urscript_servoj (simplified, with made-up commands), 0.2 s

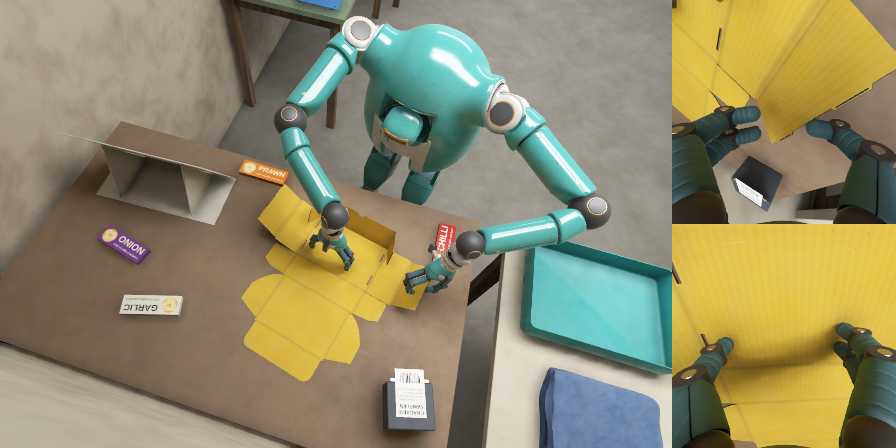R joints 88 24 -79 71 79 -77 -28, 515 6 18, 4 1 -100, -7 100 1, 114, tips 0 -66 145, 12 64 147, -12 65 146. L joints 50 80 -54 117 63 -52 6, 475 290 55, 41 -19 -89, -57 71 -41, 44, tips 0 31 129, 12 -31 131, -12 -31 130. Torso joints 463. Base. Camera 948 247 1146, -42 -22 -88, -56 83 5
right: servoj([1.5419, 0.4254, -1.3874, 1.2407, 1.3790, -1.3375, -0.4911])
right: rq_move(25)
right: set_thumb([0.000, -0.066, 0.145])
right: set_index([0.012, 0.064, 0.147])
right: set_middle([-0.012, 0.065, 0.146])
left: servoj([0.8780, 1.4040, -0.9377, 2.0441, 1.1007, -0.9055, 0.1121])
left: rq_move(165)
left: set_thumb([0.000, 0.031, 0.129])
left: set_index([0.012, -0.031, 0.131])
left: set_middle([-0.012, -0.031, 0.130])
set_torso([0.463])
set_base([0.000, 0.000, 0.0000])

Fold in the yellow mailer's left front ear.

right: servoj([1.5338, 0.4150, -1.3974, 1.2281, 1.3683, -1.3270, -0.4791])
right: rq_move(56)
right: set_thumb([0.000, -0.060, 0.148])
right: set_index([0.012, 0.067, 0.147])
left: servoj([0.9706, 1.3240, -0.9643, 2.0257, 1.1009, -1.0822, 0.1587])
left: rq_move(194)
left: set_thumb([0.000, 0.026, 0.131])
set_torso([0.462])
